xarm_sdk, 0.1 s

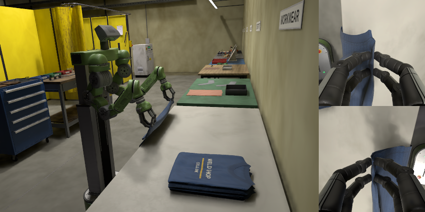R 441 -290 940, 37 1 -93, -93 -1 -37, 0, tips 18 -6 147, 18 11 147, -18 10 147, -18 -6 147. L 438 307 940, 37 1 -93, 93 2 37, 1, tips 18 9 147, 18 -8 146, -18 -8 146, -18 8 147. Base. Camera 860 -1591 1448, -26 93 -28, 97 25 -5
right.set_servo_cartesian([441.2, -290.3, 939.5, -158.1, 0.2, -89.3])
right.set_gripper_position(3)
right.move_thumb(18.2, -5.6, 146.6)
right.move_index(18.4, 10.8, 146.6)
right.move_middle(-18.4, 9.9, 146.7)
right.move_ring(-18.4, -6.4, 146.8)
left.set_servo_cartesian([438.1, 307.4, 940.0, 158.2, -0.1, 91.1])
left.set_gripper_position(6)
left.move_thumb(18.3, 9.1, 146.8)
left.move_index(18.4, -7.9, 146.4)
left.move_middle(-18.4, -8.5, 146.2)
left.move_ring(-18.4, 8.3, 146.7)
base.move(0.0, 0.0, 0.0)

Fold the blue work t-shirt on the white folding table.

right.set_servo_cartesian([437.2, -290.2, 941.7, -157.8, 0.2, -89.3])
right.set_gripper_position(0)
right.move_thumb(18.2, 19.3, 131.5)
right.move_index(18.4, -25.4, 124.7)
right.move_middle(-18.4, -26.4, 124.1)
right.move_ring(-18.4, 28.4, 123.0)
left.set_servo_cartesian([434.1, 307.7, 942.0, 157.9, -0.1, 91.2])
left.set_gripper_position(3)
left.move_thumb(18.3, -16.1, 132.8)
left.move_index(18.4, 27.4, 123.9)
left.move_middle(-18.4, 25.4, 124.8)
left.move_ring(-18.4, -26.6, 123.9)
base.move(-1.8, 0.0, 0.0)
